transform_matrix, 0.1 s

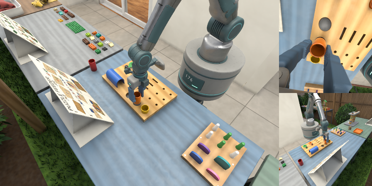R 514 -85 86, -1 2 -100, -100 1 1, 41. Base. Camera 853 294 729, -41 -47 -78, -76 65 1
matrix: -0.010 -1.000 -0.014 0.514 -1.000 0.009 0.016 -0.085 -0.015 0.014 -1.000 0.086; gripper: 0.041
base: 0.000 0.000 0.000

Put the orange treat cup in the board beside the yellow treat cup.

matrix: -0.008 -1.000 -0.012 0.515 -1.000 0.008 0.015 -0.085 -0.015 0.012 -1.000 0.083; gripper: 0.035
